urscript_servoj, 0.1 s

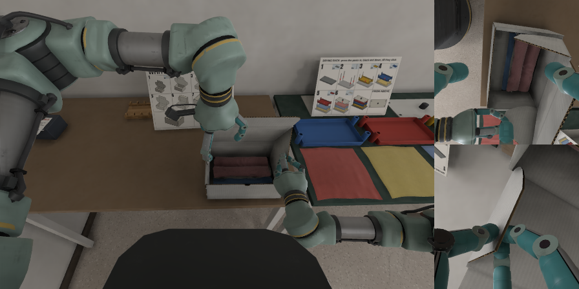R joints 40 50 -94 129 -11 -104 44, 477 -221 201, 98 -4 -17, 5 100 2, 4, tips 0 -17 144, 4 -4 145, -6 -3 145. L joints 101 15 -88 113 -123 111 101, 424 1 359, 15 -1 -99, 77 63 11, 90, tips 0 53 147, 45 -27 146, -45 -27 147. Torso joints 493. Base. Head 0 50. Camera 102 -1 724, 64 0 -77, 0 -100 0
servoj([0.6898, 0.8701, -1.6431, 2.2485, -0.1916, -1.8223, 0.7721]) # right
rq_move(248) # right
set_thumb([0.000, -0.017, 0.144]) # right
set_index([0.004, -0.004, 0.145]) # right
set_middle([-0.006, -0.003, 0.145]) # right
servoj([1.7566, 0.2639, -1.5327, 1.9680, -2.1519, 1.9404, 1.7559]) # left
rq_move(94) # left
set_thumb([0.000, 0.053, 0.147]) # left
set_index([0.045, -0.027, 0.146]) # left
set_middle([-0.045, -0.027, 0.147]) # left
set_torso([0.493])
set_base([0.000, 0.000, 0.0000])
set_head([0.0011, 0.8720])

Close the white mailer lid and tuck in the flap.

servoj([0.6924, 0.8694, -1.6432, 2.2425, -0.1878, -1.8156, 0.7723]) # right
rq_move(218) # right
set_thumb([0.000, -0.003, 0.137]) # right
set_index([-0.023, -0.013, 0.125]) # right
set_middle([0.021, -0.012, 0.125]) # right
servoj([1.8338, 0.2040, -1.5344, 1.8066, -2.0405, 1.9456, 1.4711]) # left
rq_move(93) # left
set_thumb([0.000, 0.054, 0.147]) # left
set_index([0.046, -0.027, 0.146]) # left
set_middle([-0.046, -0.027, 0.147]) # left
set_base([0.000, 0.000, 0.0001])
